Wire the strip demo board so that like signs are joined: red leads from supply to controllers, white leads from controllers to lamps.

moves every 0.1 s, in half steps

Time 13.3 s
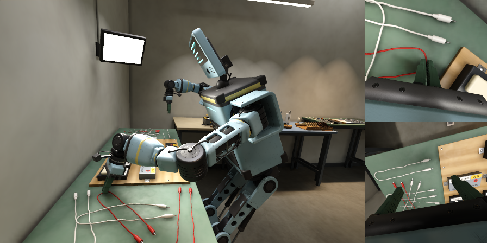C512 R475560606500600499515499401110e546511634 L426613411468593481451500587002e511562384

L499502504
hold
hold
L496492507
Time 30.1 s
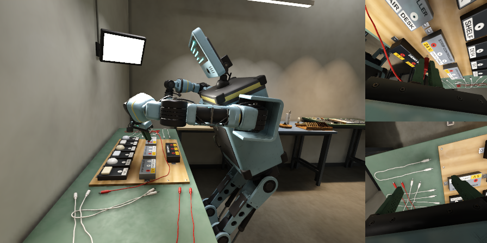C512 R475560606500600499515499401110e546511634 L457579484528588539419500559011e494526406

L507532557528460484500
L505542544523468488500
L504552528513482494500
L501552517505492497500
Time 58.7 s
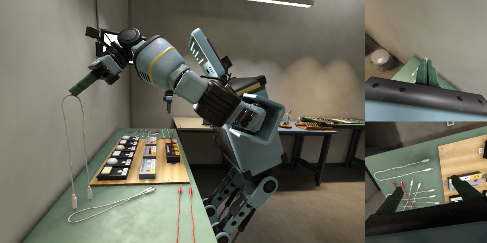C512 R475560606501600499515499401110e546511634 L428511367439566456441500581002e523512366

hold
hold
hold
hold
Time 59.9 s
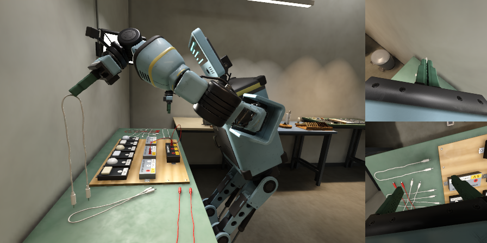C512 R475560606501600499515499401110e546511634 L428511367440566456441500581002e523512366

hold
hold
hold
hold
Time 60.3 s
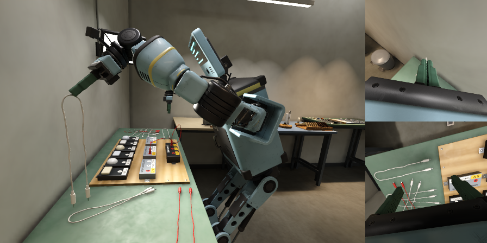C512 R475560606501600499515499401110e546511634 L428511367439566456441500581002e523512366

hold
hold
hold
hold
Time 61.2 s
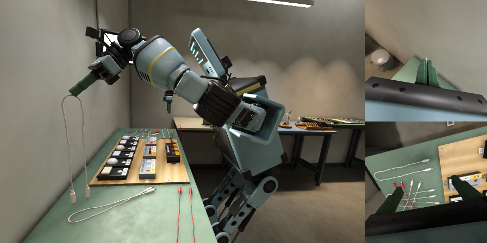C512 R475560606501600499515499401110e546511634 L428511367439566456441500581002e523512366

L502506501
L505514504500498500500
L507522504500494500500
L508526507500494500500
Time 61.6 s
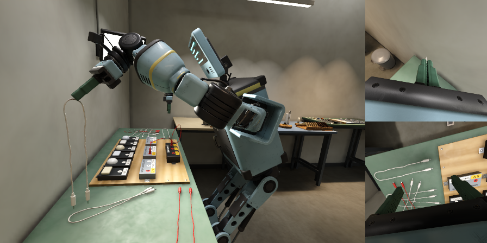C512 R475560606501600499515499401110e546511634 L429515368441566454439500579002e524513365

L510530507500494500500
L513532506500492500500
L513532506500492500500
L510532507500492500500
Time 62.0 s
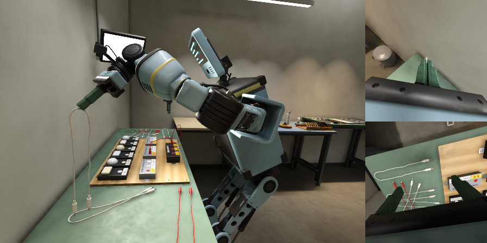C512 R475560606501600499515499401110e546511634 L431521369443566451435499576002e525516363

L510532507501494498500
L511532506501494498500
L516534503501494498500
L523542499501494498500
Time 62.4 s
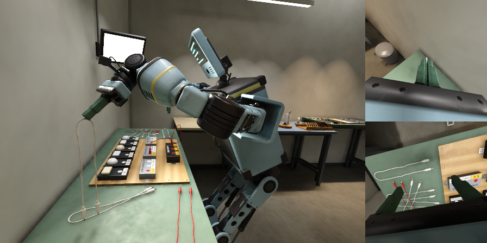C512 R475560606501600499515499401110e546511634 L434527370446567449432500573002e525519362

L537554491504496495500
L552564483506496494500
L562574476509498492500e560522463
L570582472509500490500e572526460
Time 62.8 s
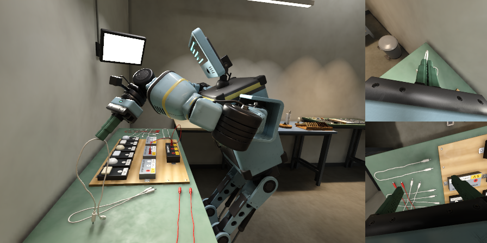C512 R475560606501600499515499401110e546511634 L444541367450571450430500571002e534524356

L573582469509500490500e575530463
L575588469510500488500e577528468
L573580469509500490500
L573584469509500490500
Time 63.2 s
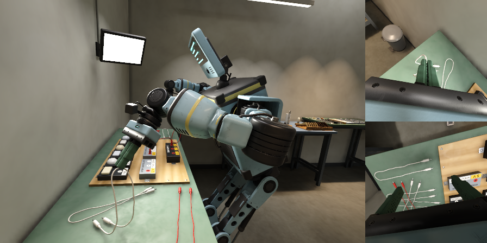C512 R475560606500600499515499401110e546511634 L462561360456578456430500571002e551530349

L575588469509500490500
L573582469509500490500
L573582469509500490500
L572584471509500490500
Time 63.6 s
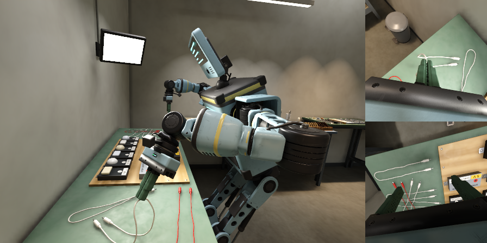C512 R475560606501600499515499401110e546511634 L478579353461584462430500571002e569533346

L567584473509500490500
L563582474509500490500
L556580476509500490500
L551578478509500490500
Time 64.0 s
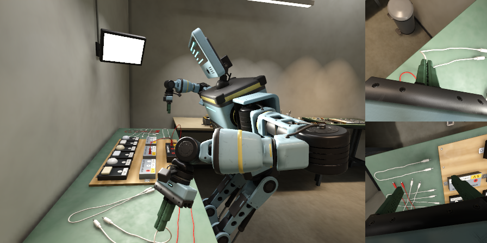C512 R475560606500600499515499401110e546511634 L491597348467589468430500571002e581532346

L544570480509500492500
L536560484506500496500
L525544489503500497500
L514526494
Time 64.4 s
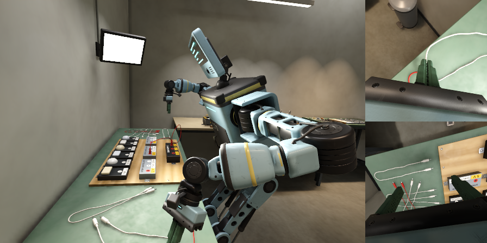C512 R475560606500600499515499401110e546511634 L498609345470591471430500571002e585532346

hold
L503502499
hold
hold
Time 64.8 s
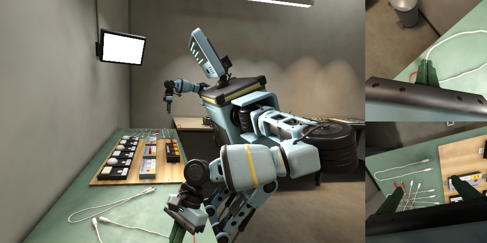C512 R475560606501600499515499401110e546511634 L499609345470591471430500571002e586531346

hold
hold
hold
L500500500500500500526
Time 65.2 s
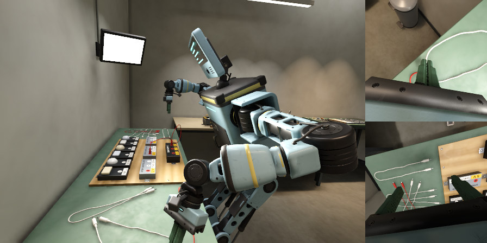C512 R475560606501600499515499401110e546511634 L499609345470591471430500571002e585531346

hold
hold
hold
hold
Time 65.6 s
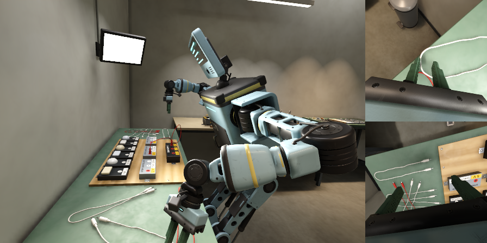C512 R475560606501600499515499401110e546511634 L499609345470591471430500571028e585531346

hold
hold
hold
L498488499
L497472501500502500500
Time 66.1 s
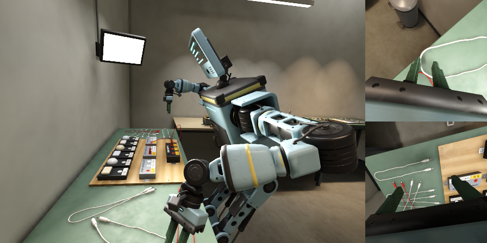C512 R475560606501600499515499401110e546511634 L499609345471591471430500571028e586531346

L497448501497506501500
L497424503497508503500e527494502
L490394505496514505500e530496505
L479376512493524508500
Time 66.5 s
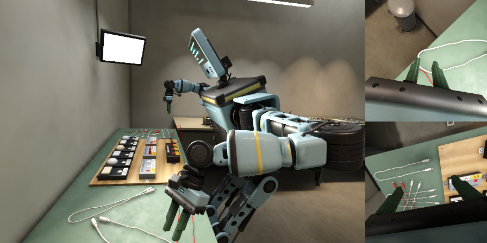C512 R475560606501600499515499401110e546511634 L497592345466590471435499576028e590530347

L461376523490536512500
L442392536491546516500
L427426546489550520500
L417456551491552522500
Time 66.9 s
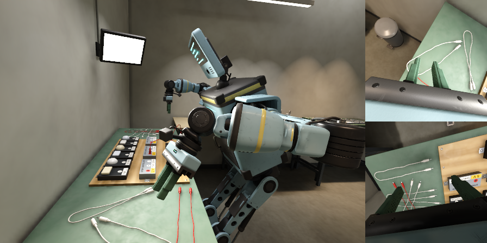C512 R475560606500600499515499401110e546511634 L486570352449583479461500592028e589529347

L413484556495554523500
L412506558497554524500
L414538559498552525500
L417566555501550523500
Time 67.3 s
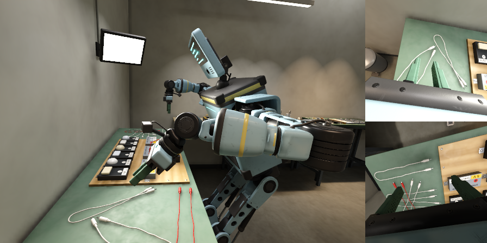C512 R475560606501600499515499401110e546511634 L470569363432574497495500600028e580531346

L435590540500540519500
L452600527502528513500
L470594516502516507500
L483576507
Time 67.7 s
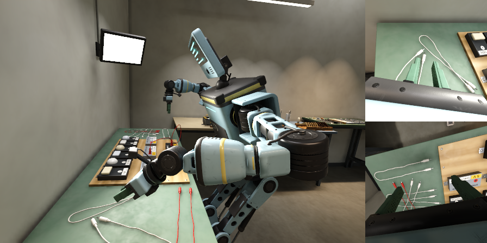C512 R475560606501600499515499401110e546511634 L456588371426565517522500598028e570536346

L492552504e479506502
L497532503500500500500
L498514499
L500508500500500500500
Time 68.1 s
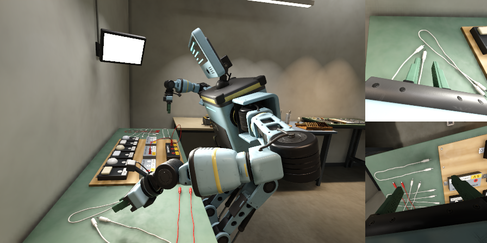C512 R475560606501600499515499401110e546511634 L455598372426565518523500597028e567538346

L500500500
hold
L500500500500500500495
L491504501
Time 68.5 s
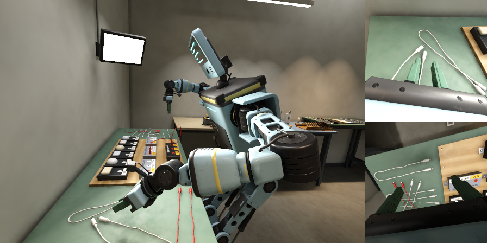C512 R475560606501600499515499401110e546511634 L455598372426564518523500597023e567538346

L479510506500502500500
L463522509500504500500
L455534511500506500500
L457542511500506500500
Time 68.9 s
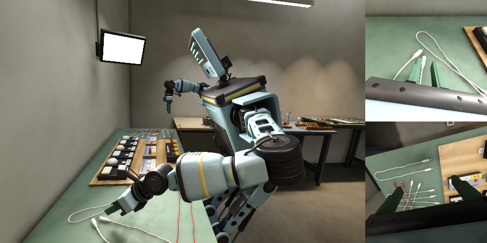C512 R475560606501600499515499401110e546511634 L448602374426564520526500597023e559541347

L465544510500504500500
L477542505
L487536502
L494524500
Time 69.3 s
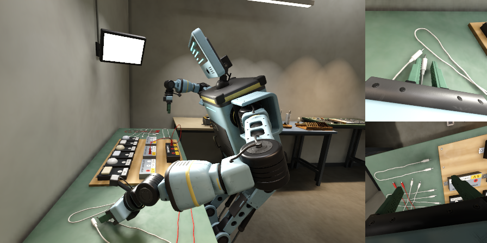C512 R475560606501600499515499401110e546511634 L442611375427564521528500596023e552545350

L500516500
L501506498
hold
hold
L500504500501500498478
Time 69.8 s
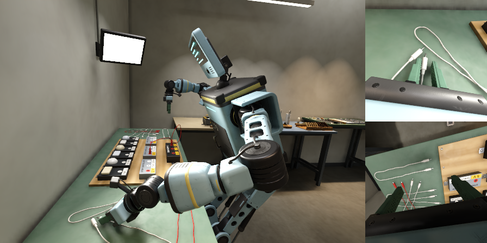C512 R475560606500600499515499401110e546511634 L442613375426564521528500596023e551546350

hold
hold
L501504503
hold
hold
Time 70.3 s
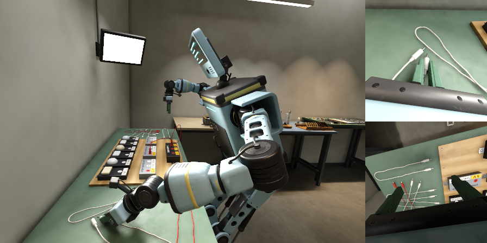C512 R475560606501600499515499401110e546511634 L442613375426564521528500596011e551546350

L501492503
L501476503500502500500
L499448504499506497500
L501428509498512493500
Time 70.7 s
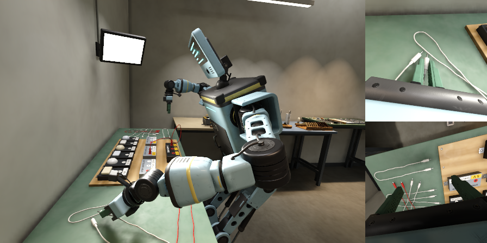C512 R475560606501600499515499401110e546511634 L442605376428566523531500595011e553544349

L503420518495528488500
L505424525491544482500
L504434533488552479500
L503446537486554479500
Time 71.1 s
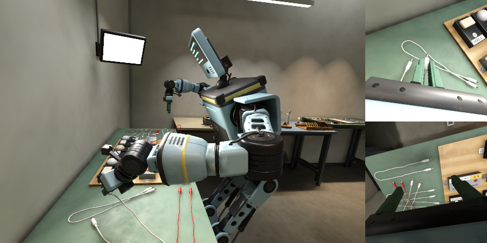C512 R475560606501600500515499401110e546511634 L443590381447576538559500581011e549539350

L505460537483554480500e439480520
L505468537481554481500e435480525
L506474535480554483500e434480529
L504478535478554484500
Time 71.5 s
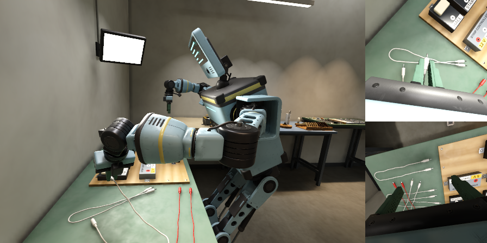C512 R475560606501600500515499401110e546511634 L444583389475587543586500551011e536535355

L504482535476554488500
L501484536475554492500
L501488536475552494500
L499490535474552496500
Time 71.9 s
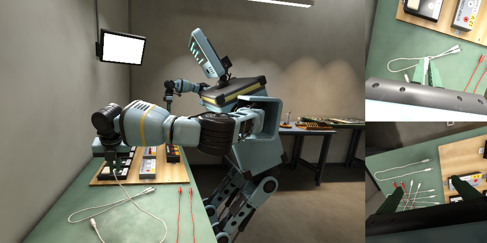C512 R475560606501600500515499401110e546511634 L444580396493594534598500518011e523531363

L499490535473554498500
L497492535473552500500
L495492534473552504500
L495494534475552507500
